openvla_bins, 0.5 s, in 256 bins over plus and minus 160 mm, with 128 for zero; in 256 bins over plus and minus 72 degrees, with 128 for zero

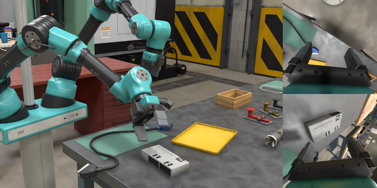R 34 116 1009, 26 85 -46, 57 -52 -64, 94. L 31 -79 1334, -19 92 34, 46 -23 86, 94. Camera 487, 1 -96 -28

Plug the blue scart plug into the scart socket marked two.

133 134 122 158 193 100 255 154 189 88 132 116 133 255
